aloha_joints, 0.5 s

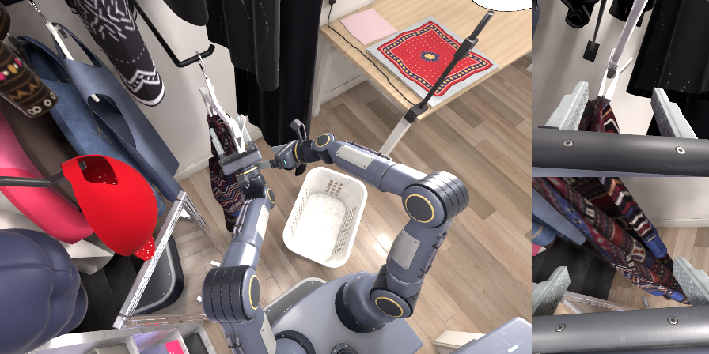R joints -18 24 -23 97 57 32 119, 598 -130 1062, 60 54 -59, 35 -84 -42, 110. L joints -32 46 -2 90 14 -75 163, 648 -30 1249, 86 -7 51, -21 -95 22, 66. Torso joints 496. Camera 204 122 1881, 37 -23 -90, -54 -84 -1
[-0.555, 0.803, -0.031, 1.578, 0.252, -1.306, 2.841, 0.60, -0.313, 0.425, -0.397, 1.699, 1.003, 0.567, 2.085, 1.00, 0.496]

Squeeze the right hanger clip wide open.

[-0.571, 0.807, -0.078, 1.535, 0.249, -1.260, 2.727, 0.60, -0.384, 0.614, -0.413, 1.521, 1.050, 0.538, 2.161, 1.00, 0.497]
